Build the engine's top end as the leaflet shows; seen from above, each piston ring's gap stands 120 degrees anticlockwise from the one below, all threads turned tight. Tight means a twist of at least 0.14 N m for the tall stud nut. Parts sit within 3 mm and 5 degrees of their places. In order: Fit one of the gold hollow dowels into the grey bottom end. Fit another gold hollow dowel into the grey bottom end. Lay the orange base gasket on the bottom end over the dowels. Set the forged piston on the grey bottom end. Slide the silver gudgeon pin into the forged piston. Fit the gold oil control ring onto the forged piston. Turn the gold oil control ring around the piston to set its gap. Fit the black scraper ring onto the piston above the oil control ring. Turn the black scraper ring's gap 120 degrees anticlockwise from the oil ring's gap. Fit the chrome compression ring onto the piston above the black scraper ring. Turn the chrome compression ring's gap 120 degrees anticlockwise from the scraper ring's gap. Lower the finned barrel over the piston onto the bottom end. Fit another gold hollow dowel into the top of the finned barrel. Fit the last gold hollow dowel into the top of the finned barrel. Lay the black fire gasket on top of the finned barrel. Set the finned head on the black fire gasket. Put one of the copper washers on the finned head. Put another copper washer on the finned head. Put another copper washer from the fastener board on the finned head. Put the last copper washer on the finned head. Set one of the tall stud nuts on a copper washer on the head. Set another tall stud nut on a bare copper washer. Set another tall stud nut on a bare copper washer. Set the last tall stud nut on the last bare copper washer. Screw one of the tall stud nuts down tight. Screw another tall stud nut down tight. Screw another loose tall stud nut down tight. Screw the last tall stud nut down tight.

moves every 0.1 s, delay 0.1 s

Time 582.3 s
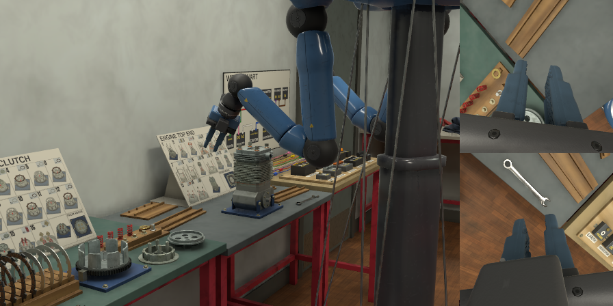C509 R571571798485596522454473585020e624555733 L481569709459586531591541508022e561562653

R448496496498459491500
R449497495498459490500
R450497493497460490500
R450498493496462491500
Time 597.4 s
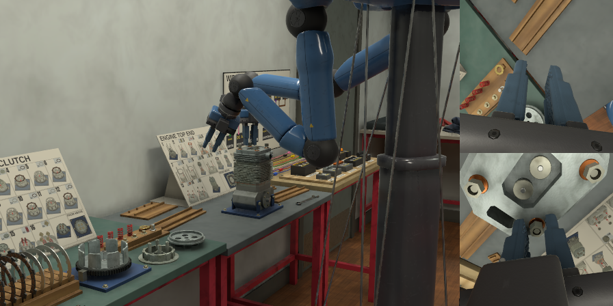C509 R515579788500600500407500463020e583520745 L480570709457585530590542509022e561562653

hold
R500499500500505500500
R500499500500525500500
R500499500500546500500
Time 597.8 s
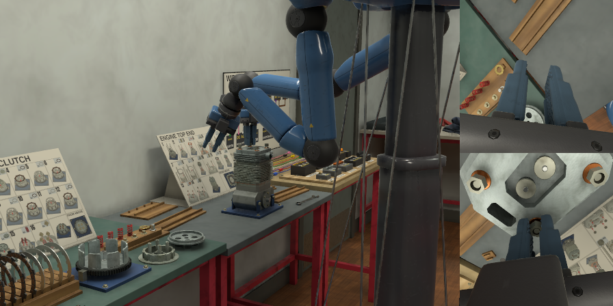C509 R515579788500600500406500466012e583520745 L480570709457585530590542509022e561562653

R500499500500555500500
R500499500500556500500
R500499500500556500500
R500499500500557500500
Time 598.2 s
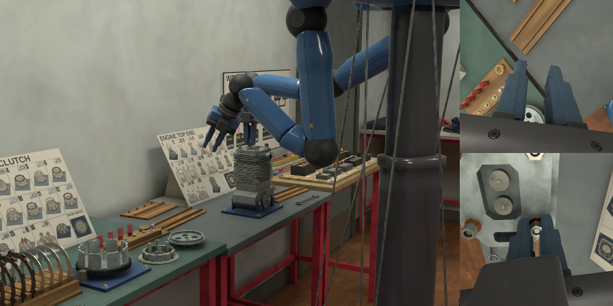C509 R516579788500600500412500547012e583520745 L480570709457585530590542509022e561562653

R500499500500557500500
R499499500500557500500
R499499500500557500500
R499499500500557500500
